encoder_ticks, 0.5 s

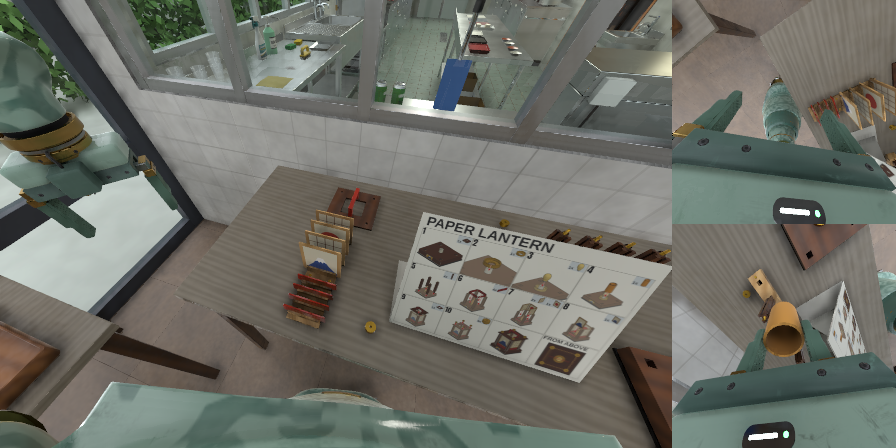R joints 87 79 -63 63 -151 135 54, 394 -654 1124, -1 0 -100, -84 54 1, 48. L joints 125 80 -105 124 -120 123 -143, 348 363 1137, 0 0 -100, 57 -82 0, 110. Torso joints 377. Base. Camera 128 5 1410, 64 5 -77, 8 -100 0
3038,2945,1330,2767,331,3590,2665,48,3470,2957,858,3462,682,3451,418,110,377,0,0,2048

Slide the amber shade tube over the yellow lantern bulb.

3039,2943,1329,2765,330,3590,2664,44,3470,2956,859,3462,683,3450,419,110,377,-3,-3,2032
